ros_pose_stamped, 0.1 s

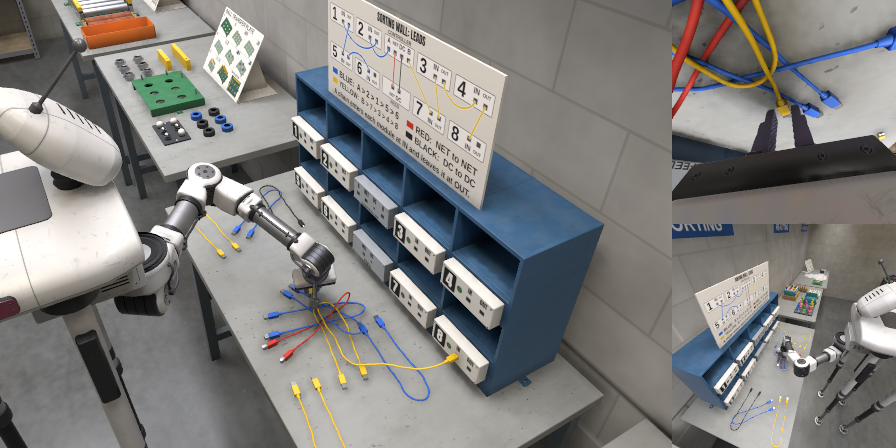R 675 72 27, 13 45 -88, -96 29 0, 21. Base. Camera 153 -964 1173, 39 68 -62, 87 -50 0
pose: {position: {x: 0.6754, y: 0.0724, z: 0.0270}, orientation: {x: -0.581, y: 0.778, z: 0.143, w: 0.193}}
gripper: {position: 0.0207}
base: {forward: 0.0000, left: 0.0000, turn_left: 0.000}

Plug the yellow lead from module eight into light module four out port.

pose: {position: {x: 0.6825, y: 0.0706, z: 0.0210}, orientation: {x: -0.581, y: 0.778, z: 0.143, w: 0.194}}
